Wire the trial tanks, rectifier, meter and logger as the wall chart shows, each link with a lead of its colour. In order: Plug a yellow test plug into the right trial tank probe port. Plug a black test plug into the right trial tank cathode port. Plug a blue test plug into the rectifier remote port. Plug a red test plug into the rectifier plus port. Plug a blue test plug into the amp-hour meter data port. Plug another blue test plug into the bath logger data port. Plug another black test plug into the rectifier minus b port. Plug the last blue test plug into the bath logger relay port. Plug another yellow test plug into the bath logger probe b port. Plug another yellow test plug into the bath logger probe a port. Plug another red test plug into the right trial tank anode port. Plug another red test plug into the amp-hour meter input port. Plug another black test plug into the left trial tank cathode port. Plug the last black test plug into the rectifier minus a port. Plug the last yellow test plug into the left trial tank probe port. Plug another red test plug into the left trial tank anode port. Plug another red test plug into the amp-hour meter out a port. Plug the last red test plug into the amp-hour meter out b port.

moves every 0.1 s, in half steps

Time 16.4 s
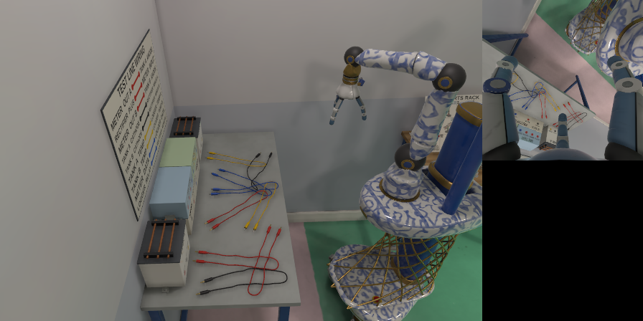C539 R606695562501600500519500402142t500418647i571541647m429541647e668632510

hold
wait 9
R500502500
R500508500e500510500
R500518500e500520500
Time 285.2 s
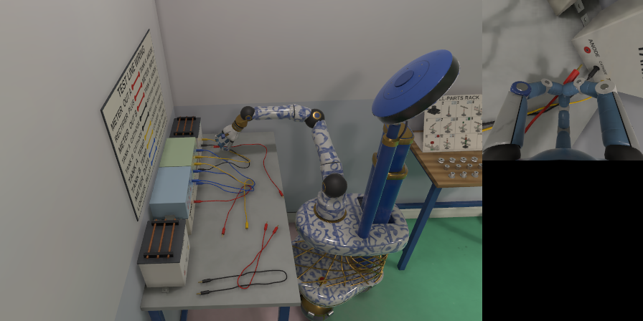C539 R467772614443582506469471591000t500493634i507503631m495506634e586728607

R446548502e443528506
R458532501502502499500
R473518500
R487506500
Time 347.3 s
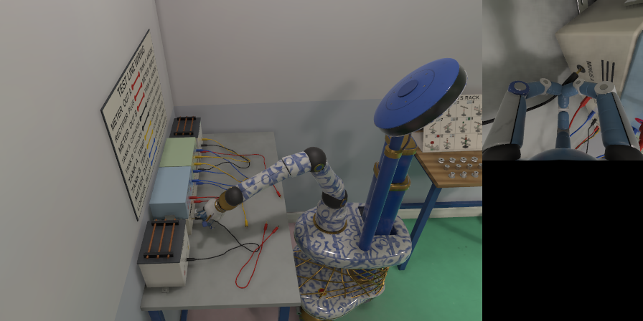C539 R453778499443577529464446576000t500491633i506503630m493506633e564706502

hold
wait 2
R497500499
R494500500501498504500
R492498501500498506500
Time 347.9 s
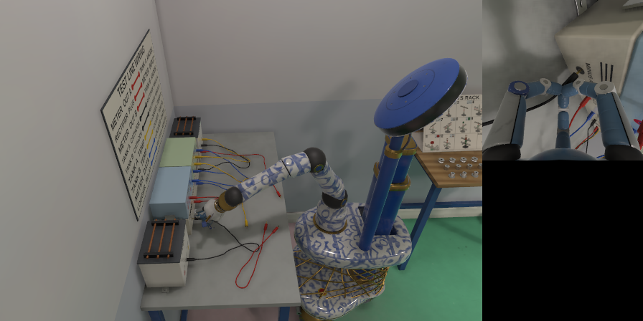C539 R453778499442576529465445576000t500491633i506503630m493506633e564707502

R490498501500498506500
R488500502
R489500499501500504500
R487498500
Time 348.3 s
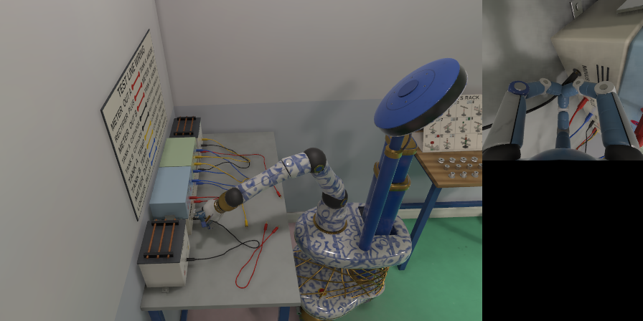C539 R451778499440575528466444575000t500491633i506503630m493506633e563707501

R485500500
R484500501
R482500502
hold
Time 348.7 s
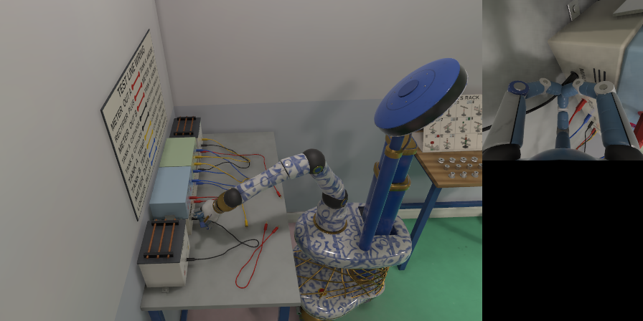C539 R450778498439574529466443575000t500491633i505503630m492505633e562708501

R488500502
hold
hold
R494500502t500510493i492496494m514492489
R498500501t500503496i499500498m506496494
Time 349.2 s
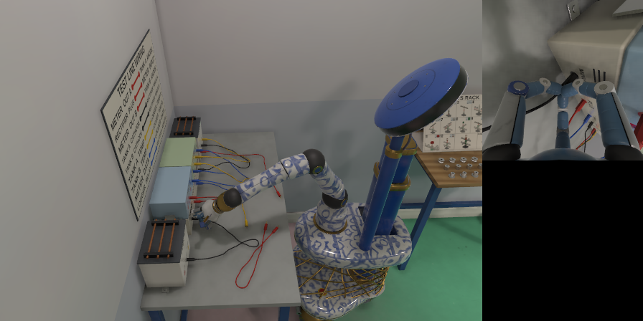C539 R450778499439574529466443575000t500491633i505503630m492505633e562707501

R498500501t500494499i507505502m496502498
R503498501t500498500i505503503m498501499
R517488501t500492501i509505503m492504500
R536472501500498500500t500493501i509505502m492504501
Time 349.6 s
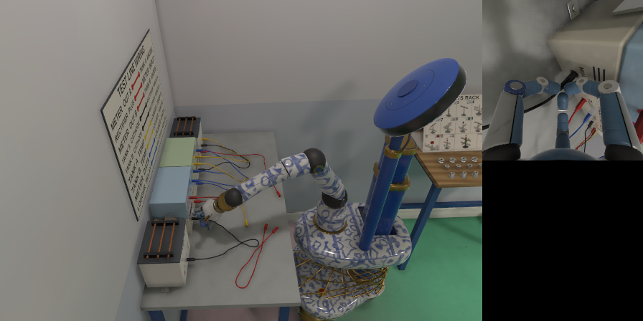C539 R451777499439574529466443575010t500486632i511506632m489507632e564706502

R557448501498494501500i506504501
R573430504497488499500
R569426507494470496500
R556434511491454492500
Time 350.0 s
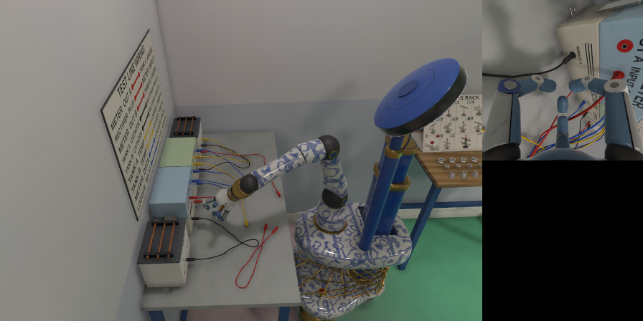C539 R465763499436575519457445571023t500481633i517510633m483510632e580698513

R547454515491444490500
R545474515491438490500
R543488516491436490500
R540496514492436488500
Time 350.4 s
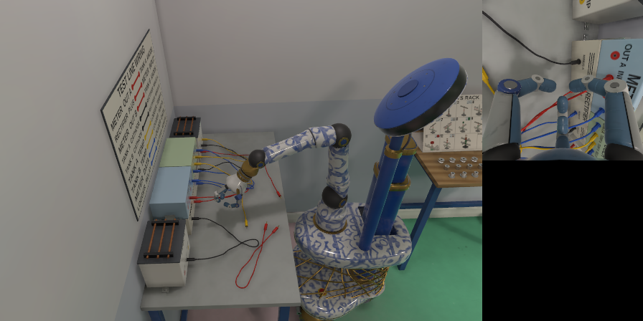C539 R476757501441579485426453548023t500480633i517510633m483510633e591695525

R540508513494436487500
R542520512494436487500
R542530512494434487500
R540536513496434487500
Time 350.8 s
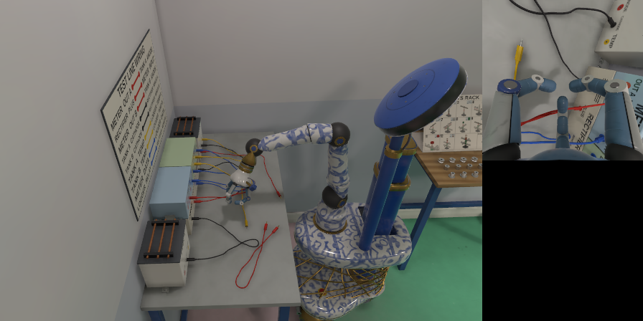C539 R485760503459582461409461513023t500480633i517510633m483510633e589695526

R540538513500436485500
R542542512501436485500
R535544506502444487500
R529544499501454491500
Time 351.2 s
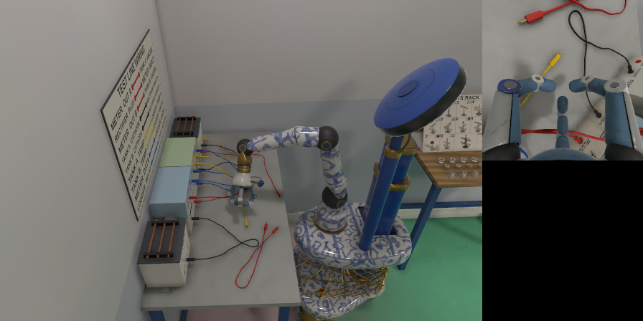C539 R494769505490585448410470469023t500480633i517510633m483510633e577698523

R522538495502470493500
R513528494501484496500
R505514496501492497500
hold
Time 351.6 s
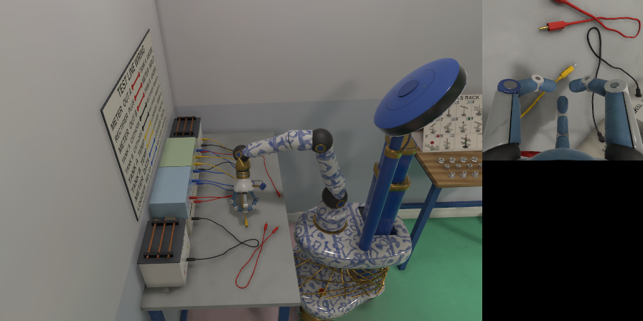C539 R499776504504586448417474451023t500480633i517510633m483510633e573699522

R500500500
hold
hold
R502506493
R506514487500502500500
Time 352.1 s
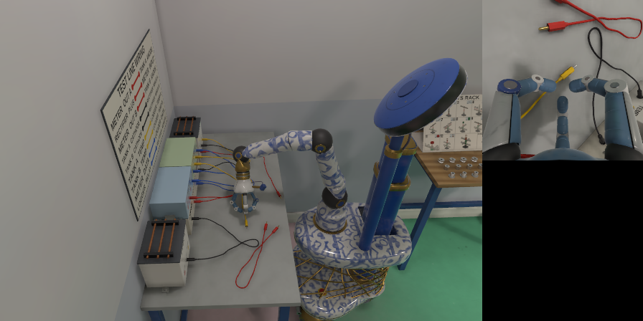C539 R499777503504586449417474451023t500480633i517510633m483510633e573699522

R508522480500504500500
R508526479
R503526484500502500500
R497522490
